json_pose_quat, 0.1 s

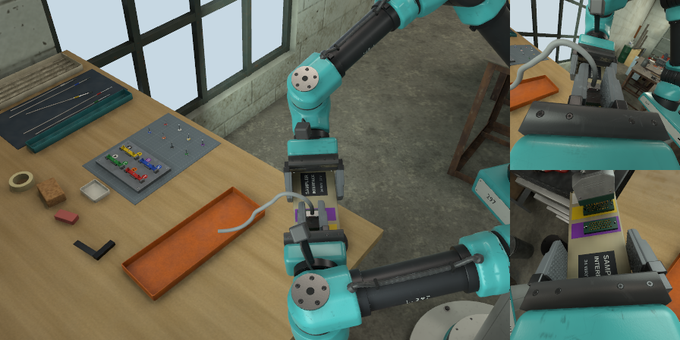R 700 -97 1042, 23 82 -52, 94 -32 -9, 84. L 746 -10 1096, -31 -94 16, -93 33 13, 21. Camera 1007 492 1720, -22 -69 -69, -95 30 0
{"right": {"position": [0.700, -0.097, 1.042], "rotation": [0.315, -0.723, -0.489, -0.374], "gripper": 0.084}, "left": {"position": [0.746, -0.010, 1.096], "rotation": [0.646, 0.415, -0.498, 0.404], "gripper": 0.021}}

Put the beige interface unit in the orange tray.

{"right": {"position": [0.700, -0.097, 1.043], "rotation": [0.317, -0.721, -0.487, -0.377], "gripper": 0.074}, "left": {"position": [0.746, -0.010, 1.093], "rotation": [0.648, 0.415, -0.495, 0.404], "gripper": 0.012}}
